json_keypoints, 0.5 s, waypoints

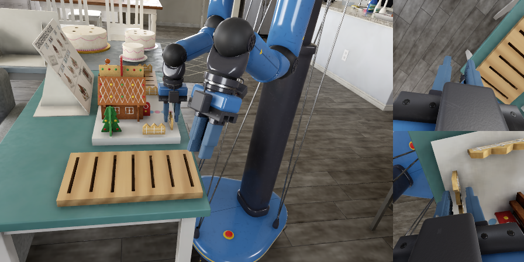R 339 16 56, 0 0 -100, 99 -17 0, 26. L 413 448 217, 28 19 -94, 31 -94 -10, 26. Base. Camera 625 903 549, -35 -79 -50, -93 35 9
{"right": {"points": [339.3, 16.2, 175.6, 316.4, 20.3, 55.6, 361.7, 12.5, 55.5]}, "left": {"points": [379.6, 425.0, 330.3, 420.1, 426.5, 215.0, 405.7, 469.9, 219.7]}, "base": [0.0, 0.0, 0.000]}

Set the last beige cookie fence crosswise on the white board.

{"right": {"points": [333.3, -38.0, 230.7, 310.0, -30.6, 111.1, 353.7, -44.6, 110.5]}, "left": {"points": [379.6, 424.9, 330.1, 420.2, 426.4, 214.9, 405.7, 469.8, 219.5]}}
